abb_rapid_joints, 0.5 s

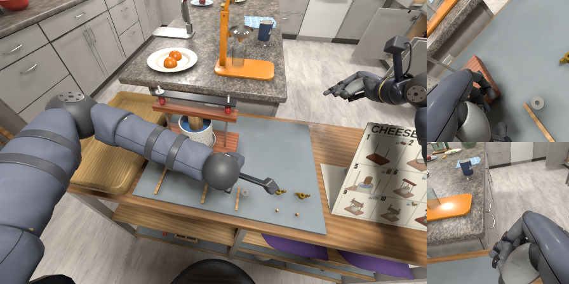R joints 30 49 -5 110 51 -74 68, 598 -321 269, 36 59 -72, 85 -52 0, 0, tips 21 44 80, 17 47 124, 6 43 75, -10 40 66, -22 39 60. L joints 83 15 -105 121 40 -83 96, 400 -46 87, -3 3 -100, -95 31 4, 25, tips 17 -19 106, 16 -75 108, 6 -43 74, -10 -40 66, -21 -39 60. Torso joints 693. Base. Head 2 51. Camera 127 3 599, 63 2 -77, 4 -100 0
T_ROB_R: MoveAbsJ [30.0,49.3,-4.7,110.3,51.5,-73.7,68.0], vmax, fine, tool0;
T_ROB_R: g_MoveTo 0.0;
T_ROB_R: Set_thumb [21.2,43.7,80.4];
T_ROB_R: Set_index [17.4,46.7,124.2];
T_ROB_R: Set_middle [5.7,43.1,74.9];
T_ROB_R: Set_ring [-10.2,40.0,66.1];
T_ROB_R: Set_little [-22.4,38.8,59.8];
T_ROB_L: MoveAbsJ [82.6,14.6,-104.7,121.3,39.8,-82.9,95.8], vmax, fine, tool0;
T_ROB_L: g_MoveTo 24.7;
T_ROB_L: Set_thumb [16.6,-19.4,106.3];
T_ROB_L: Set_index [16.5,-74.7,107.7];
T_ROB_L: Set_middle [6.2,-43.4,74.2];
T_ROB_L: Set_ring [-10.0,-40.1,65.9];
T_ROB_L: Set_little [-21.0,-39.3,59.5];
Set_torso [692.8];
Set_base [0.0,0.0,0.0];
Set_head [2.2,50.6];

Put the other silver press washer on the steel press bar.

T_ROB_R: MoveAbsJ [30.3,49.4,-4.7,110.3,51.5,-73.9,68.0], vmax, fine, tool0;
T_ROB_R: Set_thumb [21.2,43.8,80.0];
T_ROB_R: Set_index [17.0,48.1,124.7];
T_ROB_R: Set_middle [5.7,43.1,74.8];
T_ROB_R: Set_ring [-10.2,40.0,66.0];
T_ROB_R: Set_little [-22.3,38.8,59.7];
T_ROB_L: MoveAbsJ [76.0,5.1,-108.3,112.9,32.1,-84.8,103.1], vmax, fine, tool0;
T_ROB_L: g_MoveTo 24.8;
T_ROB_L: Set_thumb [16.5,-19.2,106.3];
T_ROB_L: Set_middle [6.2,-43.6,73.7];
T_ROB_L: Set_ring [-10.0,-40.1,65.5];
T_ROB_L: Set_little [-21.5,-39.4,58.9];
Set_torso [691.6];
Set_head [2.3,50.6];
